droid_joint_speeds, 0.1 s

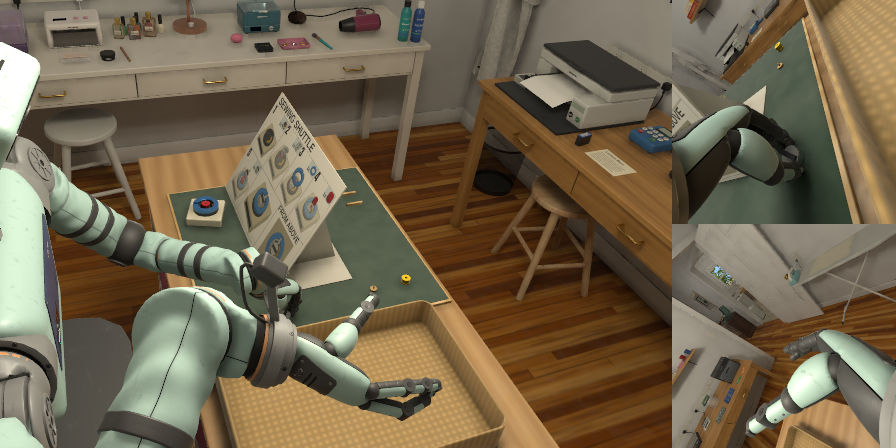R joints 4 101 40 135 -146 96 -39, 413 -354 525, 93 34 -13, 27 -88 -38, 81, tips 13 -10 103, 18 89 104, 3 90 105. L joints 29 23 -37 103 38 -118 109, 473 155 26, 0 1 -100, -89 -46 0, 20, tips 13 -22 105, 18 -55 106, 4 -55 105. Torso joints 330. Base. Camera 179 -686 979, 33 71 -62, 93 -36 8

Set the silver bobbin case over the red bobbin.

[0.00, 0.00, 0.00, 0.00, 0.00, 0.00, 0.00, 0.00, 0.000, 0.000, 0.000, 0.000, 0.000, 0.000, 0.000, 0.000, 0.000, 0.00, 0.00, 0.00, 0.00, 0.00, 0.00, 0.00, 0.94, 0.000, 0.000, 0.000, 0.000, 0.000, 0.000, 0.000, 0.000, 0.000, 0.000, 0.000, 0.000, 0.00]
